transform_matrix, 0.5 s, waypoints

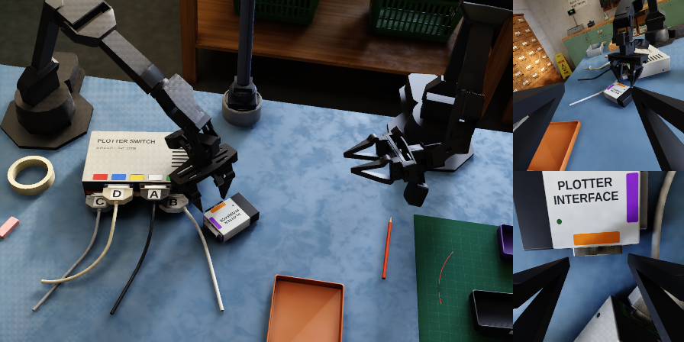R 307 -57 779, 16 14 -98, 66 -75 0, 57. L 334 220 954, 14 -98 -17, -92 -7 -38, 66. Camera 1129 -4 1835, -65 3 -76, -2 100 6
right matrix: 0.732 0.662 0.161 0.307 0.647 -0.749 0.142 -0.057 0.215 0.000 -0.977 0.779; gripper: 0.057
left matrix: -0.363 -0.921 0.144 0.334 -0.210 -0.070 -0.975 0.220 0.908 -0.384 -0.168 0.954; gripper: 0.066

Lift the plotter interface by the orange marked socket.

right matrix: 0.727 0.667 0.159 0.310 0.653 -0.745 0.139 -0.054 0.211 0.003 -0.977 0.763
